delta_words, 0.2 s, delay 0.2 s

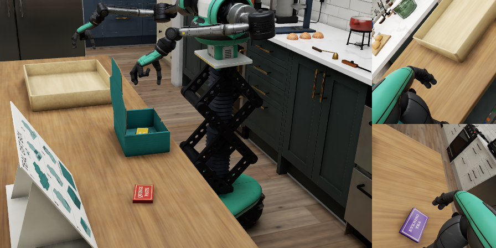R -527 603 2479, 0 100 1, -99 0 13, 91, tips 15 -6 124, 24 100 125, 6 100 125, -10 40 66, -22 39 60. L -140 571 1794, 0 100 0, 100 0 -3, 74, tips 15 -2 124, 23 -91 126, 7 -91 126, -10 -40 66, -22 -39 60. Base. Camera 1552, 1 39 92, 100 -2 0

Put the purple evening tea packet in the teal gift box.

R left 19 down 64 away 2 tipaway 0 open 1t500500500i500500500m500500500r500500500l500500500 L right 0 close 1t500500500i500500500m500500500r500500499l500500500 B500500500
